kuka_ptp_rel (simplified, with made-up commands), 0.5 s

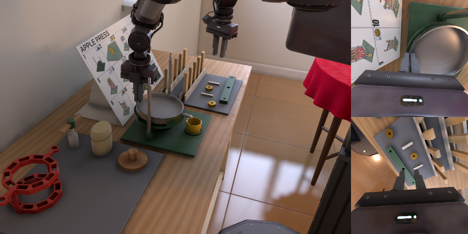R joints 99 51 -124 101 -63 0 58, 461 -277 180, 0 0 -100, 99 -17 0, 24. L joints 84 4 -126 55 -55 13 -105, 575 74 98, 3 1 -100, -96 -29 -4, 3. Torso joints 825. Base. Camera -46 831 663, 44 -71 -55, -83 -55 5

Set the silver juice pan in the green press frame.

R: PTP_REL {A1 0.01, A2 0.00, A3 0.01, A4 0.06, A5 -0.02, A6 -0.03, A7 0.05}
L: PTP_REL {A1 -2.68, A2 -3.01, A3 -1.61, A4 -8.16, A5 -0.22, A6 5.99, A7 -3.29}
L: GRIP(0.0)
